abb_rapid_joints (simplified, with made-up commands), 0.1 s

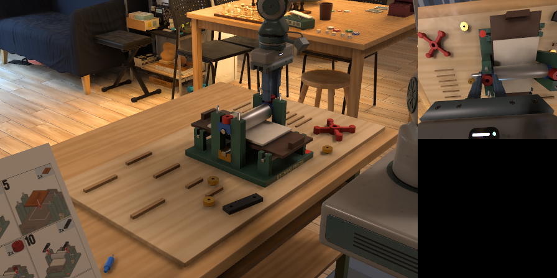R joints 55 36 58 115 -40 51 24, 500 -83 155, 0 0 -100, 0 100 0, 24. Torso joints 543. Base. Camera -227 935 615, 61 -67 -42, -74 -67 -2
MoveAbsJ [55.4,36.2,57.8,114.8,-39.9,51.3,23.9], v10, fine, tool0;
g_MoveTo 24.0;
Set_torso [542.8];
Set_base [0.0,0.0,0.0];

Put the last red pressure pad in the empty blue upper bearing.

MoveAbsJ [55.2,36.4,57.5,114.9,-40.1,51.0,24.1], v20, fine, tool0;
g_MoveTo 0.0;
Set_base [-0.1,0.0,0.0];
